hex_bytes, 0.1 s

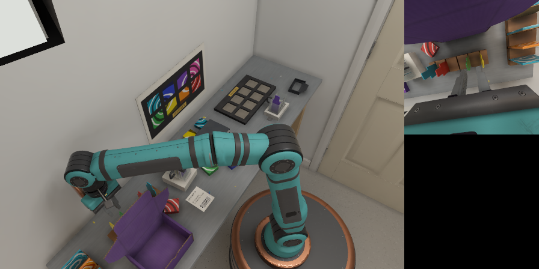R -346 900 435, 12 99 -8, -58 1 -81, 22. Base. Camera 1073, -4 77 64, 100 5 0

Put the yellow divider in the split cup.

7F4822844800800800CC8800800800
